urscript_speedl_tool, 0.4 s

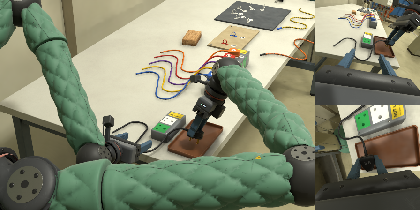R 105 827 1211, -42 90 -8, 48 29 83, 39. L -68 808 1135, 48 31 82, 87 0 -50, 70. Camera 891, -1 52 85, 100 1 0

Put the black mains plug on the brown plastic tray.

speedl(in_tool([-0.004, 0.004, 0.013, 0.00, 0.00, 0.00]), a=5) # right
rq_move(188) # right
speedl(in_tool([0.000, 0.000, 0.000, 0.00, 0.00, 0.00]), a=5) # left
rq_move(93) # left
